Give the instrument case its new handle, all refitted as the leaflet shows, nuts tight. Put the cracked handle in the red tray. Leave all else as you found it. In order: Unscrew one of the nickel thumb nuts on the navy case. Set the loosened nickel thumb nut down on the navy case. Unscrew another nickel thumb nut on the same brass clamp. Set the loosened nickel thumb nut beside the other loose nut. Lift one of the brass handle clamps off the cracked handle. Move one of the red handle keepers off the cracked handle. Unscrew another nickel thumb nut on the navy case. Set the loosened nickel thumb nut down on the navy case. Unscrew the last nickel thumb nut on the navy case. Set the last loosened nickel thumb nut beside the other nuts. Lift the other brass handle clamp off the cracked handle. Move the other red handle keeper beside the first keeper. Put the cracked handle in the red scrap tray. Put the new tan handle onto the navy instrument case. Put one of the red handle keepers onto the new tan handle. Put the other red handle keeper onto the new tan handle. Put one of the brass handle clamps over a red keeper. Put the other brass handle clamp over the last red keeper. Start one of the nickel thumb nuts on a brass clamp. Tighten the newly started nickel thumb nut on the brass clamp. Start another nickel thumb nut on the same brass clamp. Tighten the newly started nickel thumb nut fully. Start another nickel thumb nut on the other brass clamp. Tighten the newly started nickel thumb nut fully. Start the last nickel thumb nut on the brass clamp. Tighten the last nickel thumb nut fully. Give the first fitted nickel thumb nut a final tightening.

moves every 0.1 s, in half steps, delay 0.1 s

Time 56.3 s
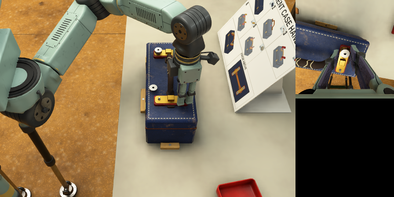C551 R522662389500600500514499401030e458623449

R502500501502514501500
R500500500500456500500
R500500500500416500500
R500500500500400500500
R500500500500408500494
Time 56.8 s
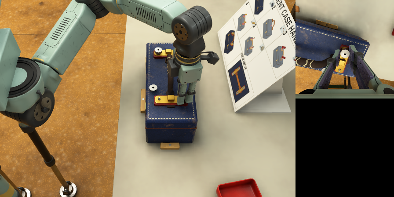C551 R522662389500600500534500406023e457621448

R500500500500430500510e489480495
R500500500500486500507
R500500500500542500500
R501500498500584500500
R500500500500598500500
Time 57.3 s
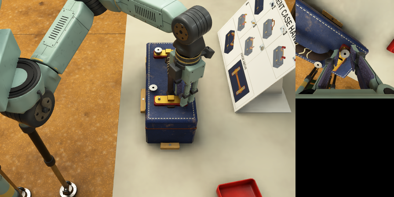C551 R522662389500600500549500413030e456618448

R502500501500594500500
R502500501500576500500
R500500500500544500500e504506501
hold
hold
